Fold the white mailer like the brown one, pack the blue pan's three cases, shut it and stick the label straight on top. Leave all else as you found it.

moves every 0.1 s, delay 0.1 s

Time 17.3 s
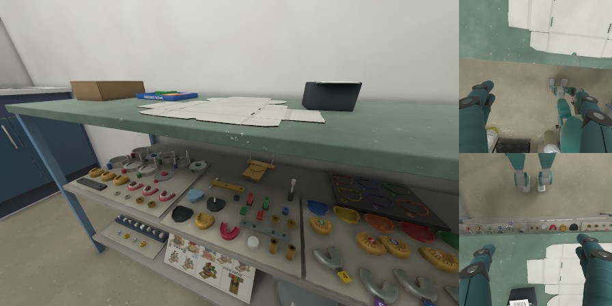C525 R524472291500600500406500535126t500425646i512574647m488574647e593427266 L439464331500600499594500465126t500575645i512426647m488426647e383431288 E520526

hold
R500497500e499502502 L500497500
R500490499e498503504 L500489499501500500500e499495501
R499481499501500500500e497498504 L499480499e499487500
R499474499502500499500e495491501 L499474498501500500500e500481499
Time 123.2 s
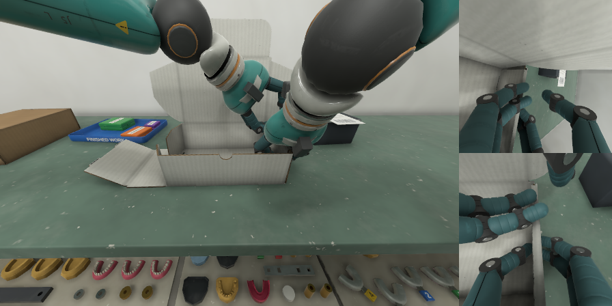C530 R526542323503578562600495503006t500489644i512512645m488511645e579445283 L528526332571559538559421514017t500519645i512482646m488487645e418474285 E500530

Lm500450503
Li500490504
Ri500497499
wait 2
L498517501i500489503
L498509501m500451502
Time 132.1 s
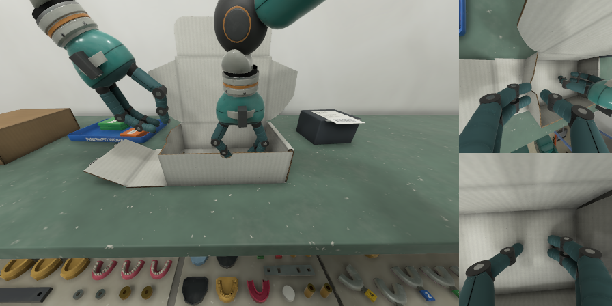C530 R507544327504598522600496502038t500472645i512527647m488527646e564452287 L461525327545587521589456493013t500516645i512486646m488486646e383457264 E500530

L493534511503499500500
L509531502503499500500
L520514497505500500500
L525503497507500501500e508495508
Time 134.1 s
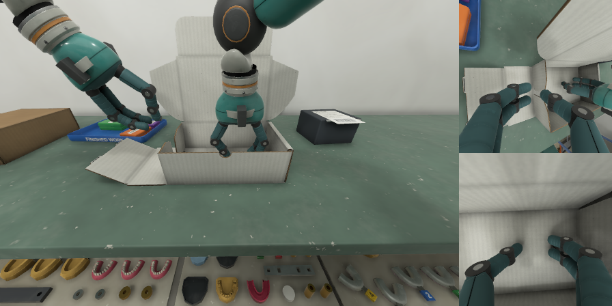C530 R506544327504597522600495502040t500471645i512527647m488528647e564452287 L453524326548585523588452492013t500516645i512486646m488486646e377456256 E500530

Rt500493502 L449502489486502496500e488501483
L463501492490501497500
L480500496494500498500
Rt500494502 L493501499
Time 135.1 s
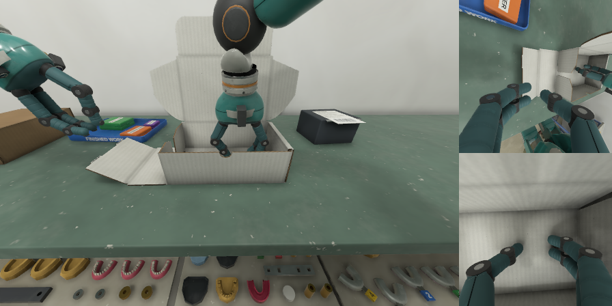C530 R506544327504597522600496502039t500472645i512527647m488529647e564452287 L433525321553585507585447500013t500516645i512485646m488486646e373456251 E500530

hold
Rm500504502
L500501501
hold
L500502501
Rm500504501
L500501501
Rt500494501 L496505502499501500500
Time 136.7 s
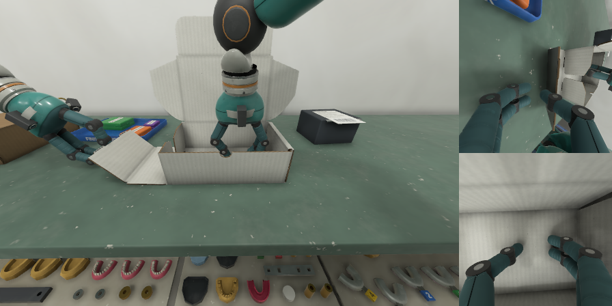C530 R506544327504597522600496502039t500472645i512527647m488529646e564452287 L436540323577564504564423496016t500517645i512484646m488484646e374475253 E500530

Rm500502502 L521492502505501484500i500496500
L517492502506501491500t500509500i500494500m500494500
L516489502507500496500t500508501
L518486502507500499500t500511501i500494500m500494500e498492498
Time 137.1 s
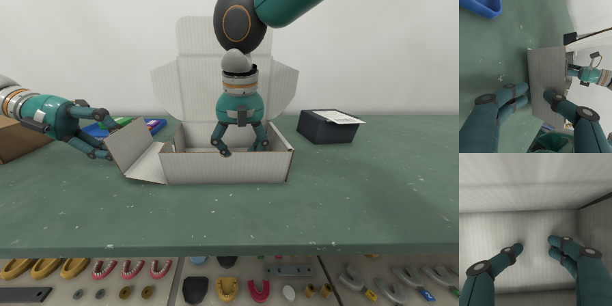C530 R506544327504597522600496502039t500471645i512527647m488528647e564452287 L445535323587549508550414488028t500523645i512478646m488478646e374480252 E500530

L522483502506500500500t500509501
Rm500502501 L526483503505500500500t500511500i500494500m500494500
Rt500495501 L530488503506500500500t500509500
L530494501506500501500t500510500i500494500m500494500
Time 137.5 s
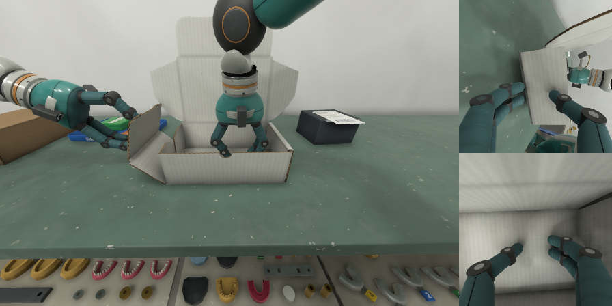C530 R506544327504597522600495502039t500471645i512527647m488528647e564452286 L455529324587548513550416480044t500533645i512472647m488473646e374477253 E500530

L524504494505499505500
L520510490504497509500t500507500i500494500m500494500
L521508492503495515500i500496500
L524503497503494520500t500504500i500494500m500494500
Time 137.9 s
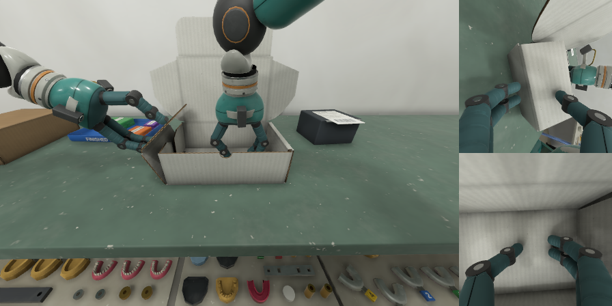C530 R506544327504597522600495502039t500471645i512527647m488528647e564452287 L465531321579558519561424477058t500542645i512467647m488467646e375471255 E500530

Rm500501501 L521501501503493520500
L517502502502493518500t500500501
Rt500496502 L513503502502493518500i500498500m500497500
L510503502502493519500t500498500m500498500
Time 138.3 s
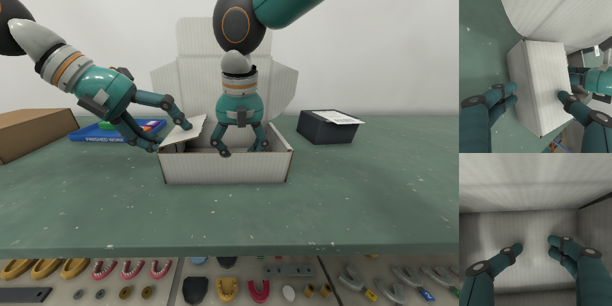C530 R506544327504597522600495502039t500471645i512527647m488528647e564452287 L472532321558576528581445481064t500544646i512463646m488463646e386450265 E500530

L508504503502493519500t500498500i500499500e531474519
L507506504502492519500i500502500m500502500e527490518
L506507504503490521500t500495500i500505500m500505500
L506506505504490522500
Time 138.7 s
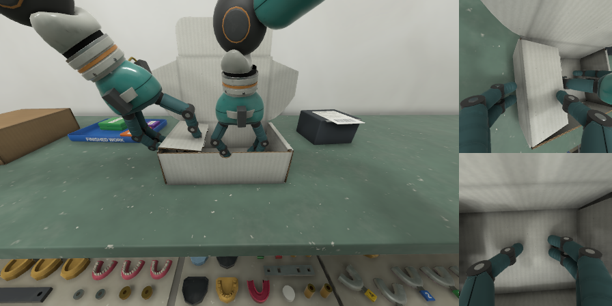C530 R506544327504597522600496502039t500472645i512527647m488529647e564452287 L475534321531588536595471489061t500542645i512464647m488463646e399442273 E500530

Rm500500501 L504509504504492517500t500500501i500505500m500505500
L501512503504494511500t500502500i500505500m500505500
Rt500496501 L497514502504496507500i500505500m500505500
L496512501504498505500i500505500m500505500
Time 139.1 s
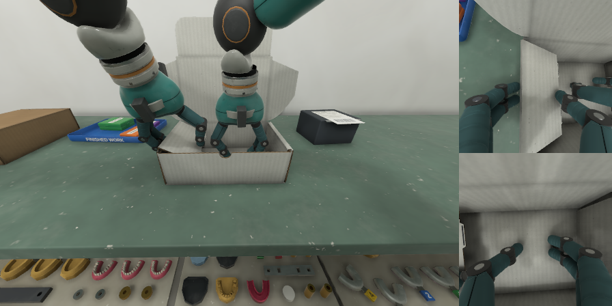C530 R506544327504597522600496502039t500471646i512527647m488528647e564452286 L475538322511589544599490496055t500541645i512470647m488469646e409443279 E500530

L496510501504498503500i500505500m500505500
L496509501504498503500i500505500m500505500
L496507501503498503500i500505500m500505500
L497505501503498504500i500505500m500505500
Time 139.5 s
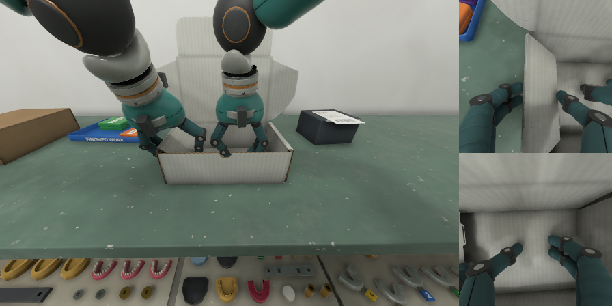C530 R506544327504597522600496502039t500471645i512527647m488528647e564452286 L473541322505587549600495498050t500542645i512475647m488475646e411446280 E500530

L498504501504497505500i500505500m500505500
L498503501504497506500i500505500m500505500
L498503501504497505500i500505500m500505500
L499503502504497505500i500505500m500505500e513500505
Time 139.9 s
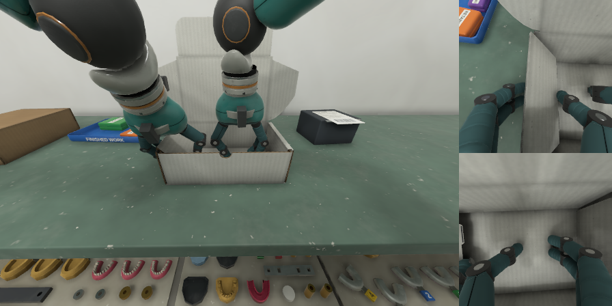C530 R506544327504597522600496502040t500471645i512527647m488528647e564452287 L472542322497584554600502502045t500543645i512481647m488480646e414447282 E500530

L499503501504497504500i500505500m500505500
L500502501504497503500i500505500m500505500
L499502501503498502500i500500499m500505500
Lt500498500i500502499m500501499
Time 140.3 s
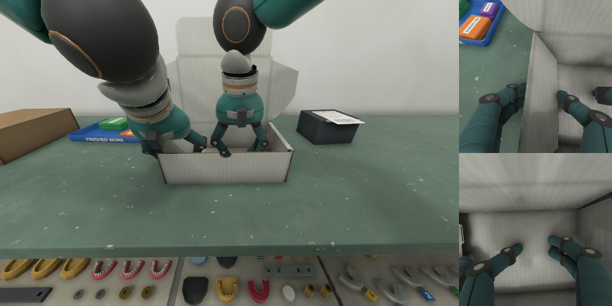C530 R506544327504597522600495502039t500471645i512527647m488528647e564452286 L471542322491580559600507506041t500543645i512484647m488485647e419448283 E500530

Rm500500501 L499502501501500500500t500488499i500508497m500507497
Rm500500501 L499502501t500478496i500515494m500513494
Rm500500501 L498502501502501499500t500474494i500517493m500516493
Rt500497501m500499500 Lt500482496i500515494m500515494
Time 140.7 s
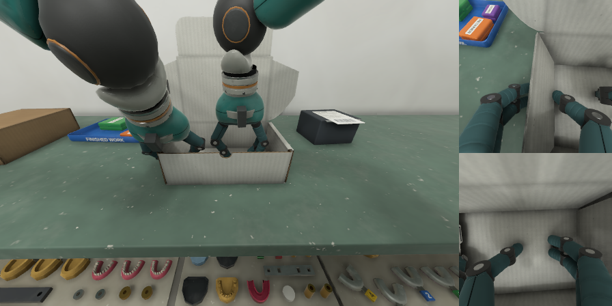C530 R506544327504597522600495502039t500471645i512527647m488528647e564452286 L471543322492579561600506506024t500531644i512490645m488489644e418449283 E500530

Rm500499500 Lt500482495i500519493m500518493
Lm500517494
Rm500499500 Lt500482495m500517494
hold
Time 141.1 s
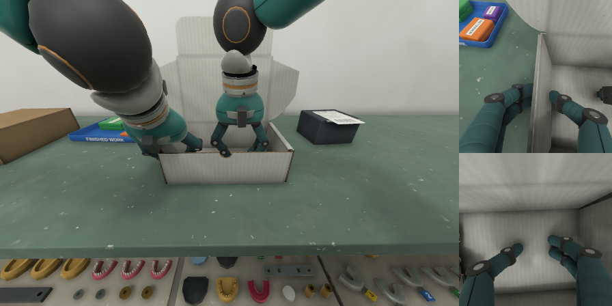C530 R506544327504597522600496502039t500472645i512527647m488529646e564452286 L470543322492579561600506506019t500529644i512493645m488493645e417449283 E500530

hold
Li500516493
Rt500496502
R501508498499500499500m500498501
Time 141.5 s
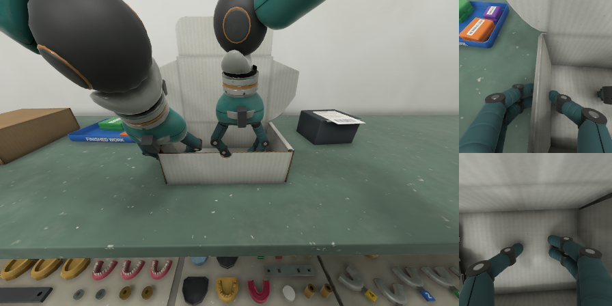C530 R506544327504597522600496502039t500472645i512527647m488529646e564452286 L470543322491579561600506506018t500529644i512493645m488493645e417449283 E500530

R495491498499501504500 L503501501
R487472499499503511500 L502501501
R476461501500506519500t500499500m500499500 L499500500
R468465500499507525500t500502499 Lt500482494i500512494m500511495
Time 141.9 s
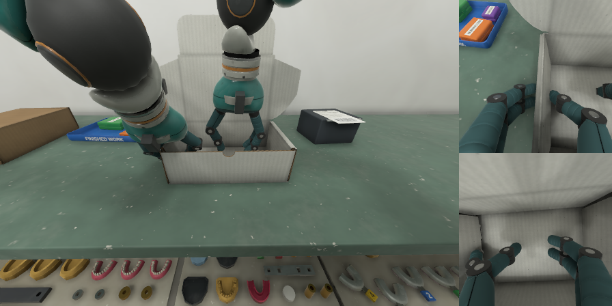C530 R500534327489597522599511498042t500468647i512527647m488527647e569448285 L470542322492579561600506505016t500529644i512496644m488496644e417448283 E500530

R464472500499507528500m500501500
R464475502500507528500t500507499i500496500m500495500 L499502500t500479493i500515494m500513495
R462480505502507529500i500495500m500494500 Lt500485496i500511496m500509497
R461488507504506529500t500506500i500495500 Lt500484496
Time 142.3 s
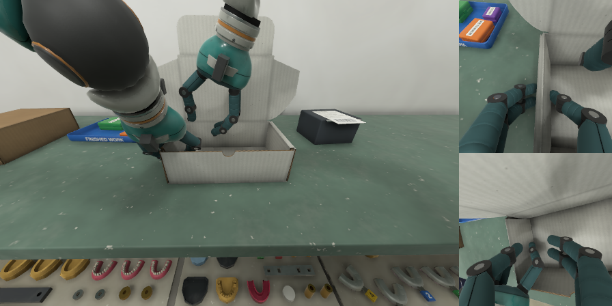C530 R483522328453585525585551488034t500474646i512525647m488524647e577451284 L470542322492579561600506505016t500529644i512496645m488496644e416449283 E500530

R460493508506506528500t500506500i500495500m500494500 Lt500485496m500508497
R462496507506505526500t500505500i500495500 Lt500485496i500509496
R475503503504503517500t500504499i500497499m500496499e498524503
R490512501t500509497i500492498m500492497e498517502 Lm500508497
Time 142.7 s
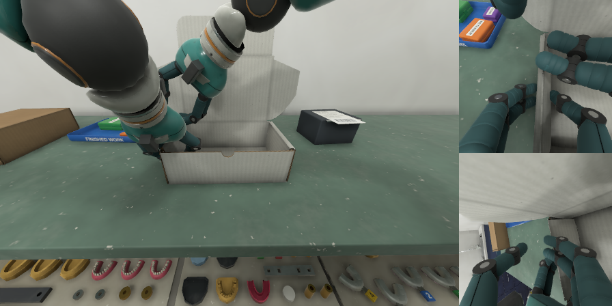C530 R468520331430562535562578488023t500480646i512520647m488519647e577461285 L470542322492579561600506505016t500530645i512496645m488496645e416449283 E500530

R498513500500500501500t500503499i500498499m500497499e499512501
R501512500t500506498i500496499m500495499e500509500
R502511500t500497501i500502501m500504501
R502512501m500507502
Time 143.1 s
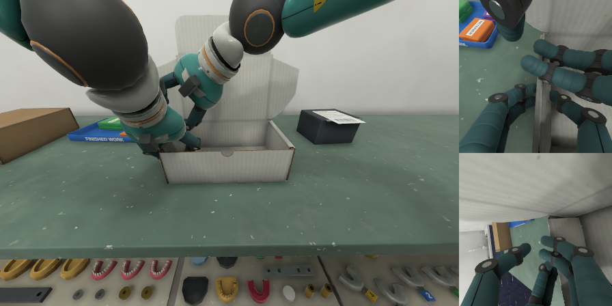C530 R468523331429561535561579488011t500485644i512516645m488510644e576464286 L470542322492579561600506506016t500529645i512496645m488496645e416449283 E500530

R502511501t500496502m500511503
Rm500513504
R502510501i500504502m500516505
R503510501m500518506 Lt500485495i500512494m500509496
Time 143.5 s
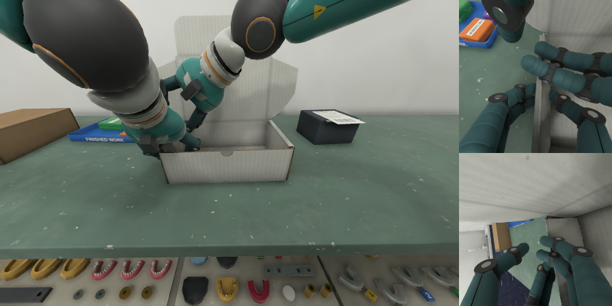C530 R468524331428560535561579488013t500481646i512515645m488508643e577465286 L470543322492579561600506506015t500529645i512496645m488496645e416449283 E500530

Ri500505502m500520506 Lt500483494i500513493m500511495
R503510501i500506502m500522506 Lt500480493i500515492m500512494
Rm500524506 Lt500479493m500513494
R503511501i500507502m500526506 Lt500479493i500516493m500514494
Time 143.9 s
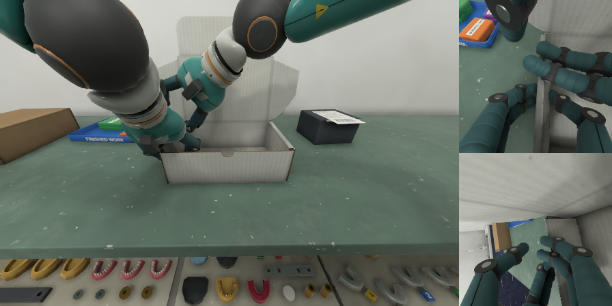C530 R469524331428560535561579488014t500481646i512515646m488509644e577465286 L470543322492579561600506506012t500527644i512497645m488497645e416449283 E500530

Rm500528506 Li500516493
Ri500507503m500529506
Ri500507503m500530506
Ri500507503m500531506
